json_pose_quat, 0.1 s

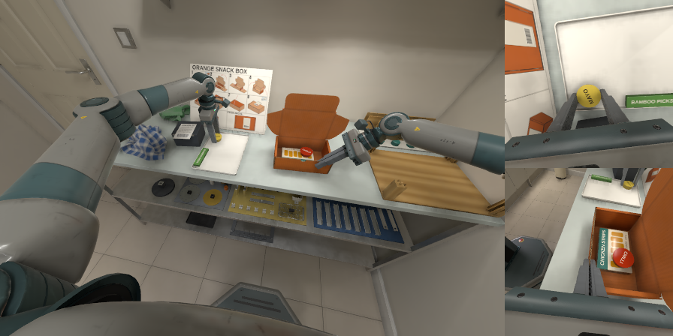R 632 -167 903, -2 66 -75, 100 3 0, 2. L 771 314 874, 7 0 -100, -100 -4 -7, 54. Base. Head 10 48. Camera 134 14 1395, 66 12 -75, 17 -98 0
{"right": {"position": [0.632, -0.167, 0.903], "rotation": [0.255, -0.651, -0.672, -0.244], "gripper": 0.002}, "left": {"position": [0.771, 0.314, 0.874], "rotation": [0.026, -0.719, 0.694, -0.025], "gripper": 0.054}, "base": [0.000, 0.000, 0.000], "head": [0.176, 0.837]}

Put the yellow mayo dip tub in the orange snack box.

{"right": {"position": [0.632, -0.167, 0.901], "rotation": [0.257, -0.651, -0.670, -0.245], "gripper": 0.000}, "left": {"position": [0.772, 0.313, 0.898], "rotation": [0.027, -0.719, 0.694, -0.026], "gripper": 0.044}, "head": [0.178, 0.837]}
